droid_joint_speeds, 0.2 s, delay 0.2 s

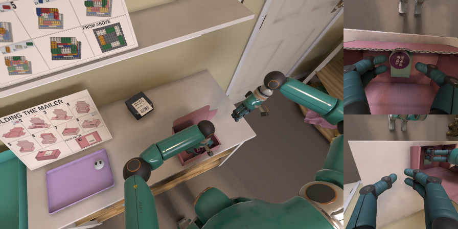R joints 49 82 -32 105 105 -85 -58, 420 -319 160, -2 34 -94, -2 94 35, 15, tips 0 -17 146, 12 15 146, -12 15 146. L joints 85 13 -74 83 74 -88 -2, 392 -101 38, 0 0 -100, -2 100 0, 57, tips 0 38 133, 12 -36 136, -12 -36 136. Torso joints 474. Base. Camera 185 129 891, 45 -19 -87, -41 -91 -1

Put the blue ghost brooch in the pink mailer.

[0.00, 0.00, 0.00, 0.01, 0.00, 0.00, 0.01, 0.88, 0.000, 0.000, 0.000, 0.000, 0.000, 0.000, 0.000, 0.000, 0.000, -0.10, 0.64, 0.18, 0.85, 0.15, -0.21, 0.17, 0.55, 0.000, 0.000, 0.000, 0.000, 0.000, 0.000, 0.000, 0.000, 0.000, 0.000, 0.000, 0.000, 0.00]
